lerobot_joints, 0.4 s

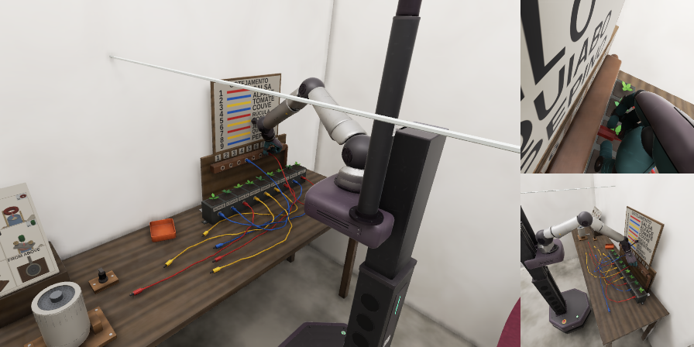R joints 22 68 14 59 118 -47 -59, 709 -266 209, 27 5 -96, -5 -100 -7, 9, tips 16 31 106, 18 65 108, 7 44 66, -10 42 58, -22 41 52. Torso joints 830. Base. Camera -361 864 834, 64 -64 -43, -70 -72 3
{"j1.pos": 22.3, "j2.pos": 68.0, "j3.pos": 13.7, "j4.pos": 59.1, "j5.pos": 118.4, "j6.pos": -47.1, "j7.pos": -59.4, "grip.pos": 9, "thumb_x.pos": 16.3, "thumb_y.pos": 30.8, "thumb_z.pos": 105.5, "index_x.pos": 17.7, "index_y.pos": 64.9, "index_z.pos": 107.9, "middle_x.pos": 6.8, "middle_y.pos": 44.0, "middle_z.pos": 66.5, "ring_x.pos": -9.7, "ring_y.pos": 41.6, "ring_z.pos": 58.2, "little_x.pos": -22.0, "little_y.pos": 40.6, "little_z.pos": 52.5, "t1.pos": 830.4, "forward.pos": 0.0, "left.pos": 0.0, "turn_left.pos": 0.0}

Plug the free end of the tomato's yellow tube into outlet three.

{"j1.pos": 22.6, "j2.pos": 57.7, "j3.pos": 11.8, "j4.pos": 74.2, "j5.pos": 116.1, "j6.pos": -42.1, "j7.pos": -55.3, "grip.pos": 10, "thumb_x.pos": 17.1, "thumb_y.pos": 29.4, "thumb_z.pos": 106.2, "index_x.pos": 17.7, "index_y.pos": 64.9, "index_z.pos": 107.8, "middle_x.pos": 5.8, "middle_y.pos": 43.5, "middle_z.pos": 73.3, "ring_x.pos": -9.8, "ring_y.pos": 41.0, "ring_z.pos": 63.3, "little_x.pos": -21.4, "little_y.pos": 39.5, "little_z.pos": 57.6, "t1.pos": 829.9, "forward.pos": 0.0, "left.pos": 0.0, "turn_left.pos": 0.0}
